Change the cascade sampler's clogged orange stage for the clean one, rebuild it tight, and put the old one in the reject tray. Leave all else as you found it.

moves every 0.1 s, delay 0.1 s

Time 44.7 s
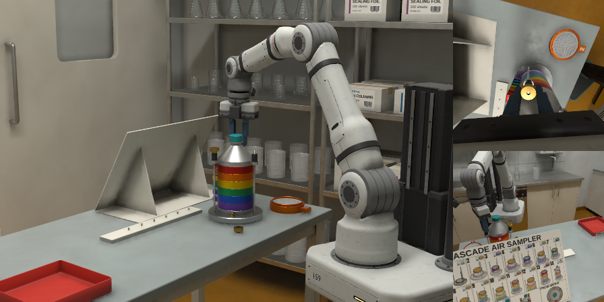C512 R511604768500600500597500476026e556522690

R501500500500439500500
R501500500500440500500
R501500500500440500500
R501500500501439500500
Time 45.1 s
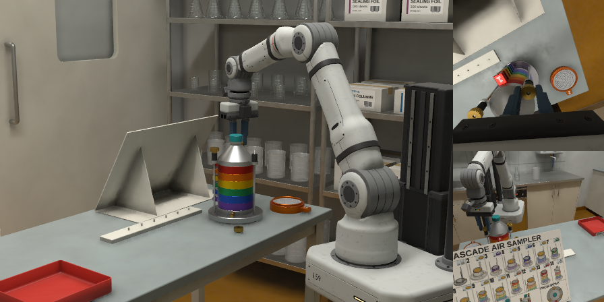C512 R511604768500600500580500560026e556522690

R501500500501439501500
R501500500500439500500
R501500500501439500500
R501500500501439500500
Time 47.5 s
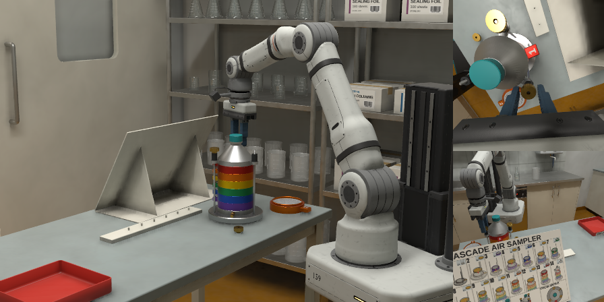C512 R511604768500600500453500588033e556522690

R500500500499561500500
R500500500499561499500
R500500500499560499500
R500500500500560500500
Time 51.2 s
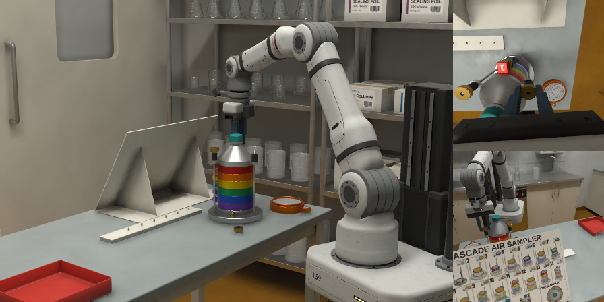C512 R511604768500600500547500588026e556522690

R500500499500439500500
R500500499500439500500
R500500499501439501500
R500500499501439501500
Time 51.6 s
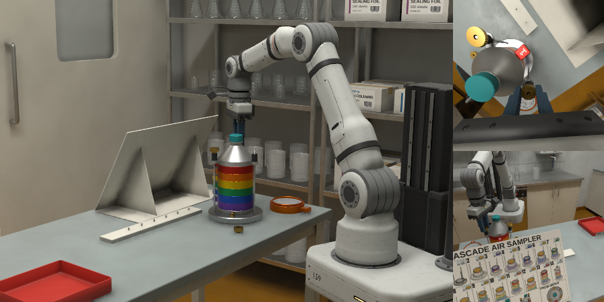C512 R511604768501600500461500592026e556522690

R500500499501439500500
R500500499501439500500
R500500499500439500500
R500500499500443500510
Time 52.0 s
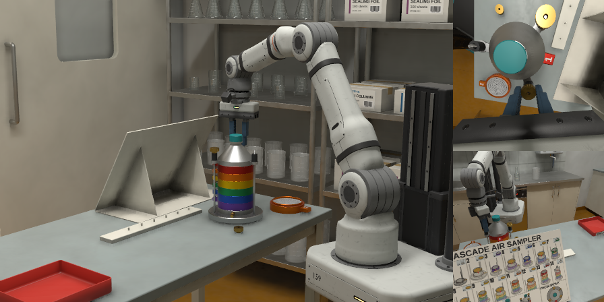C512 R511604768500600500404500527025e556522690

R500500499500463501508
hold
R500500500500498500500
hold
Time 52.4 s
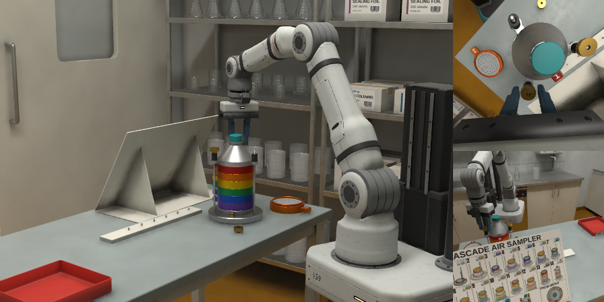C512 R511604768500600500404500472033e556522690

hold
R500499500
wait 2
R500500500500525500500
R500500500500550500500
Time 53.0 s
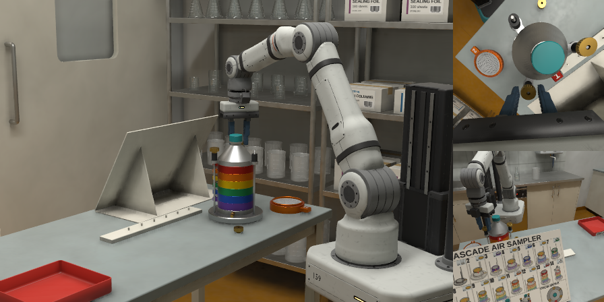C512 R511604768500600500404500472033e556522690

R500500500500560500500
R500500500499561500500
R500500500499561500500
R500500500499561500500
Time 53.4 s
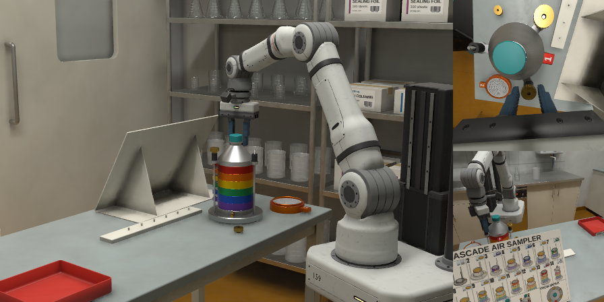C512 R511604768500600500413500550033e556522690

R500500500500561499500
R500500500500561499500
R500500500500561500500
R500499500499561500500
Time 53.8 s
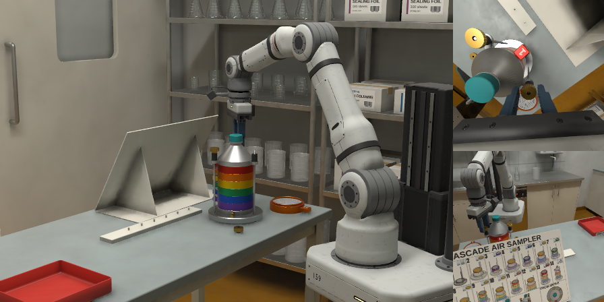C512 R511604768500600500485500599033e556522690

R500499500499561500500
R499500500499560500500
R500500499500560500500
R500500500500561500500
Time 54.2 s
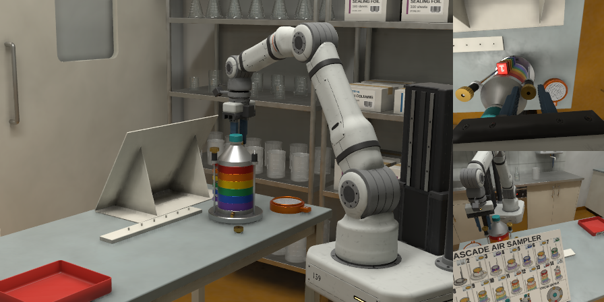C512 R510604768500600500567500574033e556522690

R500500500500561500500
R500500500499561500500
R500500500499561500500
R500500500499561500500
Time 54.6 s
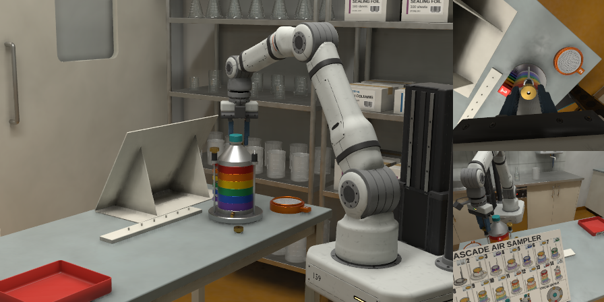C512 R510604768500600500600500494033e556522690

R500500500500561500500
R500499500500561500500
R500499500500561500500
R500500500499561500500
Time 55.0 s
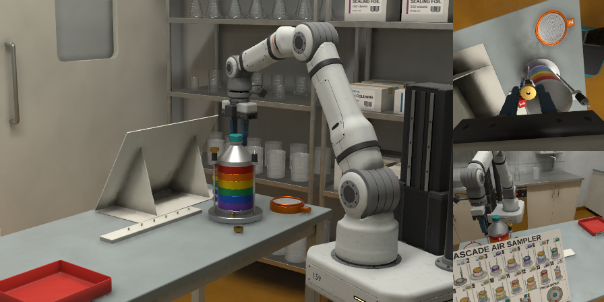C512 R511604768500600500557500418033e556522690

R500500500499561500500
R500500500500557500483
R500500500500536500500
R500500499500513500500
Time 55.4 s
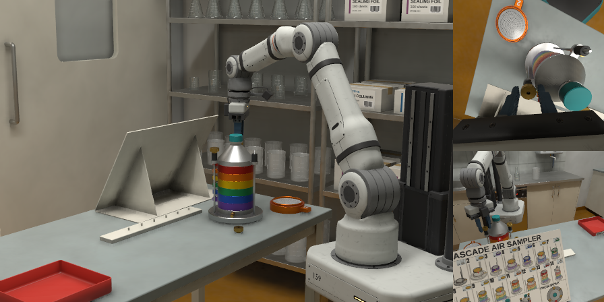C512 R511604768500600500473500404031e556522690

hold
hold
hold
R500500499500475500490
R500500499500450500500
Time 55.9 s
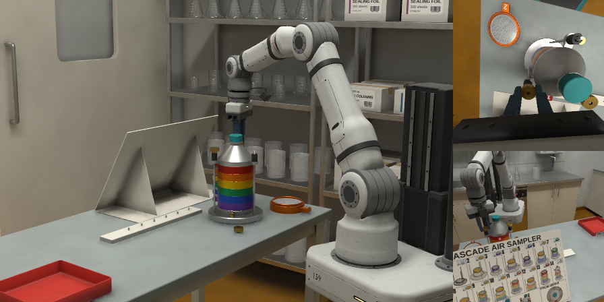C512 R511604768500600500462500407024e556522690

R500500499500439500500
R500500499500439500500
R500500499501438500500
R500500500501438500500
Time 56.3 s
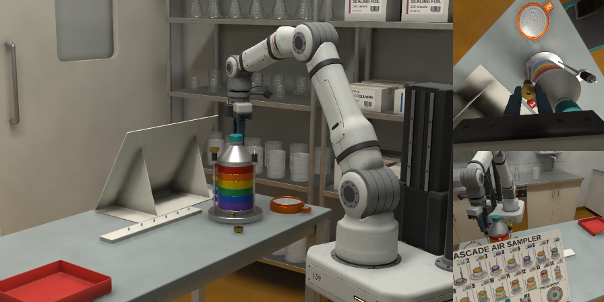C512 R511604768500600500539500408024e556522690

R500500500501438500500
R500500500501439501500
R500500500501439501500
R500500500501439501500
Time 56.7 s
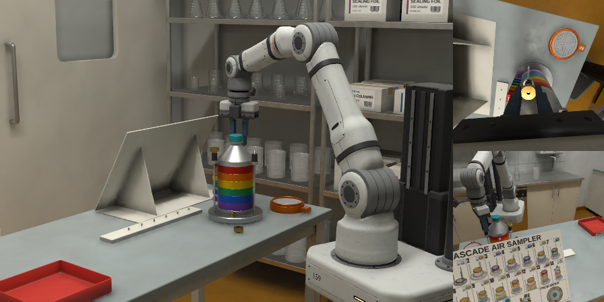C512 R511604768500600500597500474024e556522690

R500500500500439501500
R500500500500439500500
R500500500501439501500
R500500500500439501500
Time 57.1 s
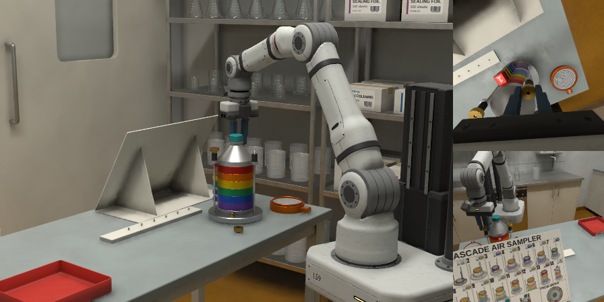C512 R511604768501600500581500559024e556522690

R500500500500439500500
R500500499501439500500
R500500499501439501500
R500500499500439500500
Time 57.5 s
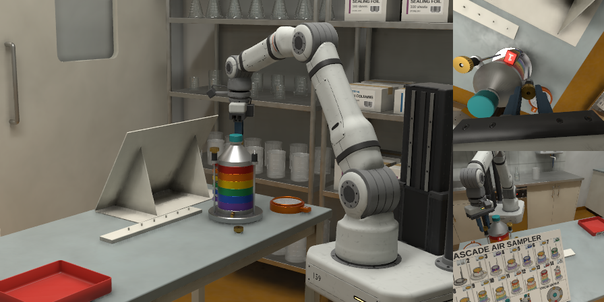C512 R511604768500600500504500600024e556522690

R500500499500439500500
R500500499501439500500
R500500499501439500500
R500500499500439501500
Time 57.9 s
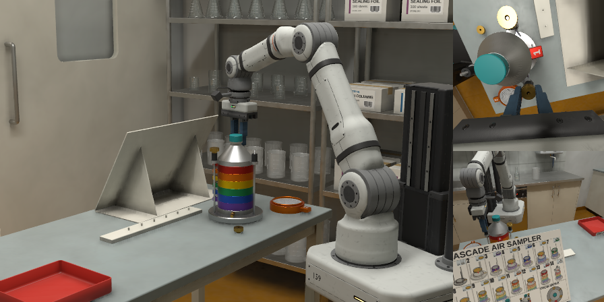C512 R511604768501600500425500566024e556522690

R500500499500439501500
R500500499501443501510
R500500499500464501509
R500500499500486501500
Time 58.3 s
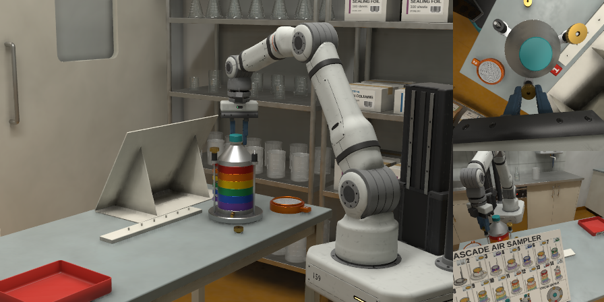C512 R511604768501600500401501484024e556522690

hold
hold
hold
R500500500500525500500
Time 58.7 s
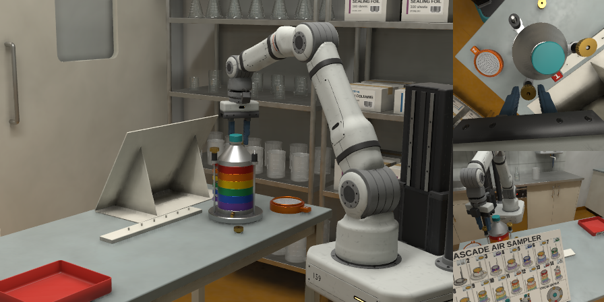C512 R511604768500600500404500472033e556522690

R500500500500550500500
R500499500499560499500
R500499500499561500500
R500500500500561500500
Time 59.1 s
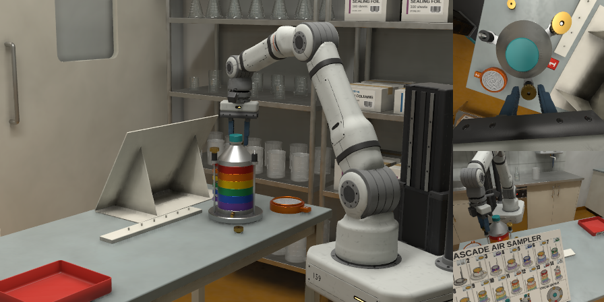C512 R511604768500600500404500529033e556522690

R500500500500561500500
R499500500499561500500
R499500500499561500500
R500500500499561499500
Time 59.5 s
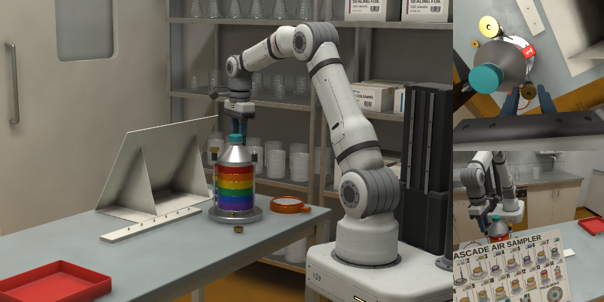C512 R510604768500600500463500593033e556522690

R501500500499561499500
R500500500500561500500
R500500500500561500500
R500499500500561500500
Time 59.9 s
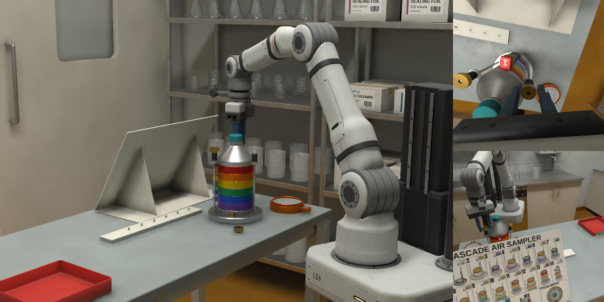C512 R511604768500600500549500587033e556522690

R500500500499561500500
R500500500499561500500
R500500500499561500500
R500500500500561500500
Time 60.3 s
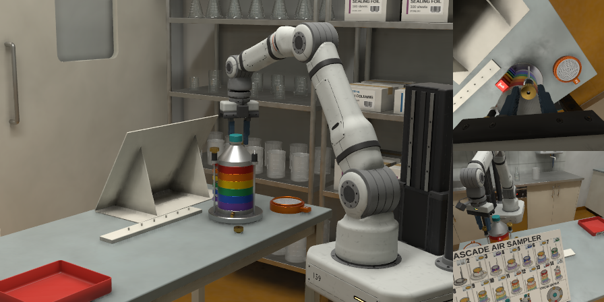C512 R511604768500600500599500516033e556522690

R500500500500561500500
R500499500500560500500
R500500500499560500500
R500500500499561500500
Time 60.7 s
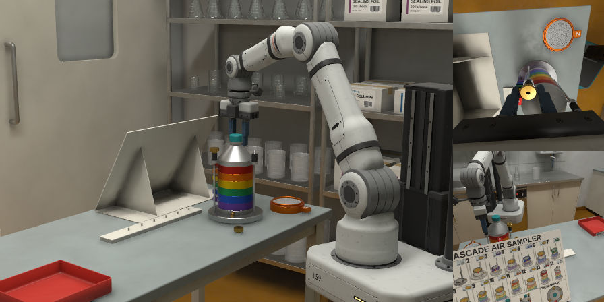C512 R511604768500600500574500433033e556522690

R500500500500561500500
R500500500500561499500
R500500499500557500483
R500500500500536500500
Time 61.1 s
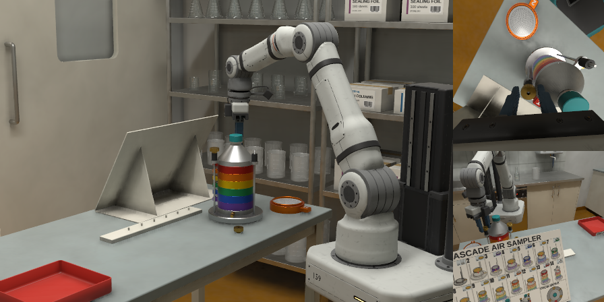C512 R511604768500600500494500400033e556522690

R500499500500514500500
hold
hold
hold
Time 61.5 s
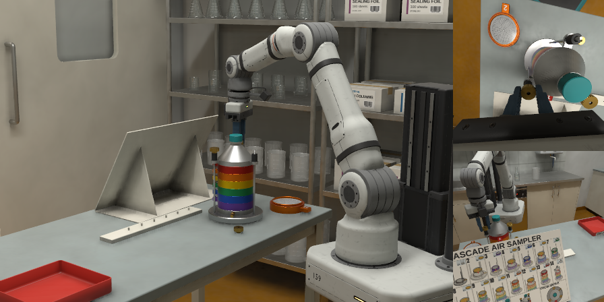C512 R511604768500600500462500408025e556522690

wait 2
R499500500500475500500
R499500500500450500500
R499500500500439500500
R499500499500439500500
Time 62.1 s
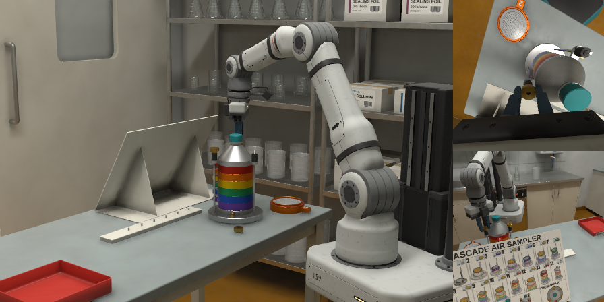C512 R511604768500600500496500400025e556522690

R499500499500439501500
R499500499500439501500
R500500499501438500500
R500500499501438500500
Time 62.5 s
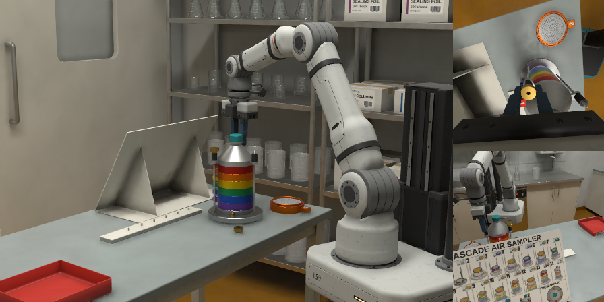C512 R511604768500600500575500434025e556522690

R500500499500439500500
R500500499500439500500
R500500499500439500500
R500500499500439500500
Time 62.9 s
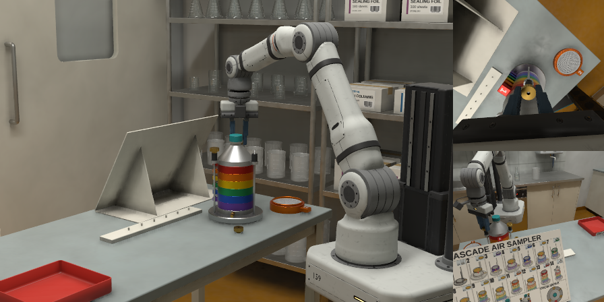C512 R511604768500600501598500518025e556522690

R500500499500439500500
R500500499500439500500
R500500499500439500500
R500500499500439500500
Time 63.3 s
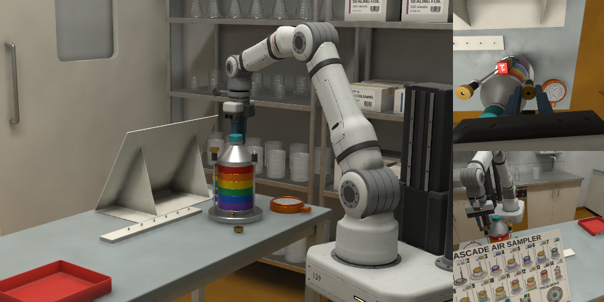C512 R510604768500600500547500588025e556522690

R500500499500439500500
R500500499500439500500
R500500500501439500500
R500500500501439501500
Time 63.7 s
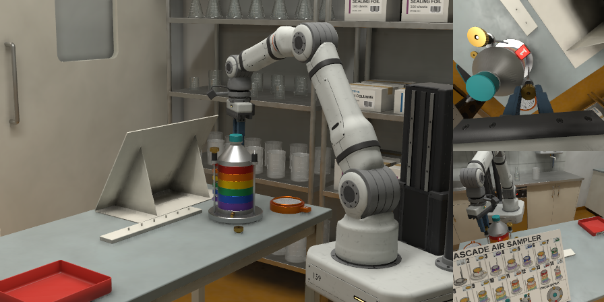C512 R510604768500600500460500592025e556522690

R500500500500439501500
R500500500500439501500
R500500500501439501500
R500500500501443501510
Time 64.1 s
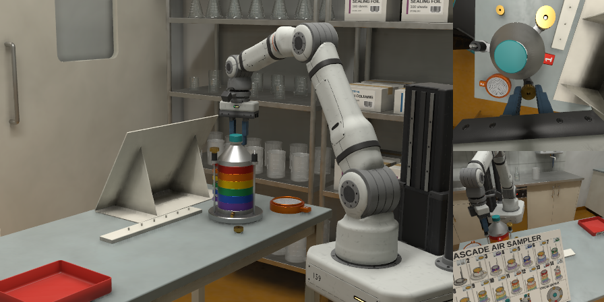C512 R511604768500600499404500526025e556522690

R500500500501464500508
R500500500500486500500
hold
hold
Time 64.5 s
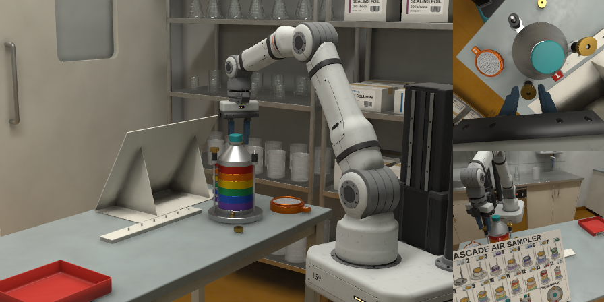C512 R511604768501600500404501472034e556522690

hold
hold
hold
R500499500500525500500
R500499500500550500500
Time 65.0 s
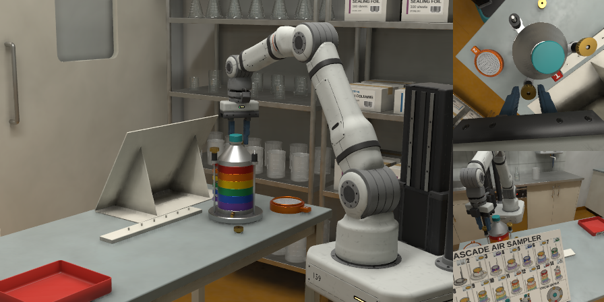C512 R511604768500600500403500476033e556522690

R500500500500560500500
R500500500499560500500
R500500500499561500500
R500500500500561500500
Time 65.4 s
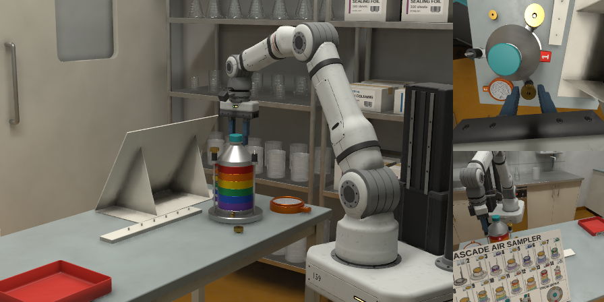C512 R511603768500600500419500558033e556522690

R500500500500561499500
R500500499499560500500
R500500500499560500500
R500499500499561500500
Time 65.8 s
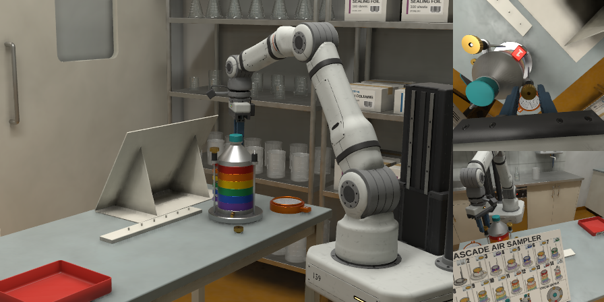C512 R511604768500600500494500600033e556522690

R500500500500561500500
R500500500500561499500
R500500499499560500500
R499500500499560500500
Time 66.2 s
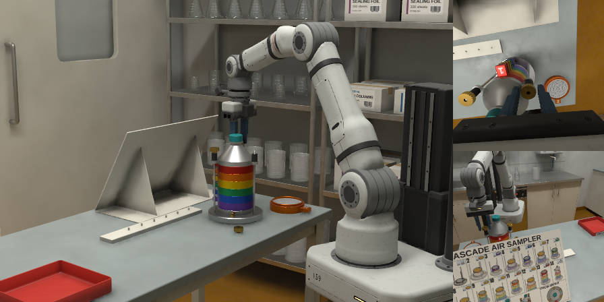C512 R511603768500600500575499567033e556522690

R500500500499561500500
R500500500500561500500
R500500500500561500500
R500499500499560500500
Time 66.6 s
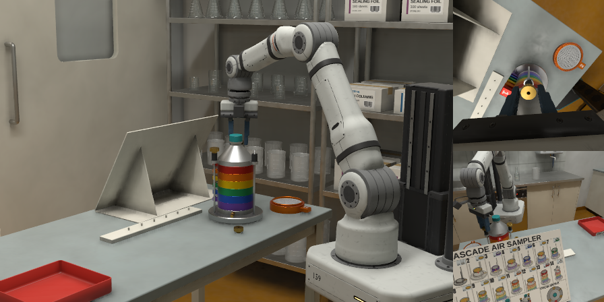C512 R511604768500600500599500484033e556522690

R500500500499560500500
R500500500500557500483
R500500500500536500500
R500499500500513500500
